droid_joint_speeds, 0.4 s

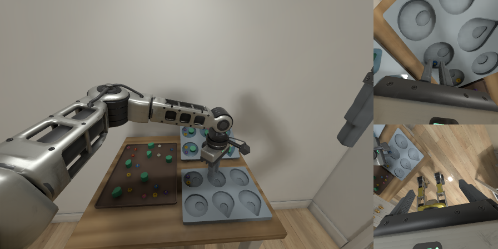R joints 140 37 -102 102 -47 101 -115, 344 -138 334, 0 0 -100, 0 -100 0, 110. L joints 96 27 -106 87 96 -77 -47, 488 113 36, 0 -1 -100, -96 27 0, 17. Torso joints 332. Base. Camera 121 40 431, 78 39 -49, 44 -90 0

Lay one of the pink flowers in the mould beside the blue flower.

[0.00, 0.00, 0.00, 0.00, 0.00, 0.00, 0.00, 0.00, 0.23, 0.52, -0.06, 0.66, 0.02, -0.06, 0.12, 0.85, 0.001, 0.000, 0.000, 0.000]
